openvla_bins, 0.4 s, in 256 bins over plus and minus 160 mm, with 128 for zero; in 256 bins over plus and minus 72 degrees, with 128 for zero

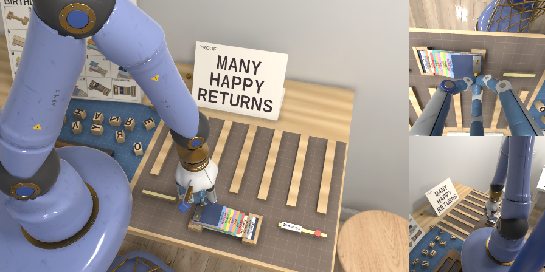R -10 143 942, 7 62 78, -71 -52 47, 0, tips 0 -9 147, 6 3 146, -6 3 146. Base. Camera 896, -7 -62 -78

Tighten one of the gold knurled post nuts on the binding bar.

128 128 128 134 183 197 0 128 128 128 134 130 130 122 130 129 128 128 128
